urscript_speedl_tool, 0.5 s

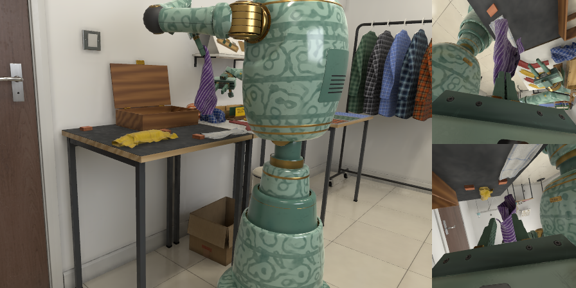R 16 108 1641, -31 37 -88, 94 1 -33, 34. L -59 -61 1488, 44 89 5, -11 0 99, 2. Base. Camera 1094, 1 22 98, 100 -4 0

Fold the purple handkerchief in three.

speedl(in_tool([0.000, 0.000, 0.000, 0.00, 0.00, 0.00]), a=5) # right
rq_move(177) # right
speedl(in_tool([0.000, 0.000, 0.000, 0.00, 0.00, 0.00]), a=5) # left
rq_move(248) # left
set_base([0.000, 0.000, 0.000])
